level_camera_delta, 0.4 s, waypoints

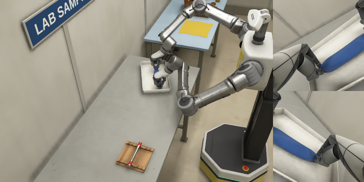R 90 1270 1723, 0 100 -1, -100 0 -4, 0, tips 17 41 135, 18 56 136, 7 49 68, -11 47 60. L 100 1270 1511, 0 100 0, 100 0 5, 0, tips 15 -31 133, 20 -44 131, 7 -48 67, -11 -46 60. Base. Camera 1305, -3 66 75, 100 5 0

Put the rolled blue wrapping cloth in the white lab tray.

R497510498500500500500t507545474i510456470m500499501r500499500 L497509501500500500500t505458480i508533474m500500500r500500500
